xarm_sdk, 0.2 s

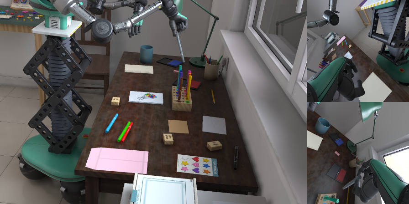R 607 -64 295, 27 -7 -96, 39 92 4, 2, tips 18 33 107, 19 57 108, 7 44 65, -10 40 58, -22 41 53. L 348 188 197, 0 1 -100, 17 98 1, 14, tips 17 -26 106, 17 -67 108, 6 -43 74, -10 -40 66, -22 -39 59. Base. Camera 538 -1815 780, -1 90 -44, 100 5 8
right.set_servo_cartesian([607.1, -64.4, 295.2, 177.7, 15.9, 156.3])
right.set_gripper_position(16)
right.move_thumb(17.8, 33.5, 106.6)
right.move_index(18.9, 56.8, 107.9)
right.move_middle(6.7, 43.7, 64.9)
right.move_ring(-9.5, 40.4, 58.3)
right.move_little(-21.5, 41.1, 52.9)
left.set_servo_cartesian([347.8, 188.3, 197.0, 179.5, -0.1, 170.0])
left.set_gripper_position(124)
left.move_thumb(17.4, -26.4, 106.4)
left.move_index(17.2, -67.4, 108.0)
left.move_middle(6.0, -43.5, 74.3)
left.move_ring(-9.6, -40.3, 65.9)
left.move_little(-21.5, -38.8, 59.2)
base.move(0.0, 0.0, 0.0)

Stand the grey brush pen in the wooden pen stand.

right.set_servo_cartesian([623.6, -111.8, 318.8, 176.3, 12.1, 147.5])
right.set_gripper_position(0)
right.move_thumb(18.6, 42.2, 102.2)
right.move_index(20.5, 48.6, 102.5)
right.move_middle(6.6, 43.7, 63.9)
right.move_ring(-9.6, 40.9, 57.4)
right.move_little(-21.4, 41.5, 51.6)
left.set_servo_cartesian([347.8, 188.2, 197.1, 179.5, -0.1, 170.0])
left.move_thumb(17.4, -26.3, 106.4)
left.move_index(17.0, -67.0, 108.1)
left.move_middle(5.7, -43.5, 74.0)
left.move_ring(-9.6, -40.3, 65.5)
left.move_little(-21.4, -38.8, 59.2)
base.move(0.0, 0.1, 0.0)
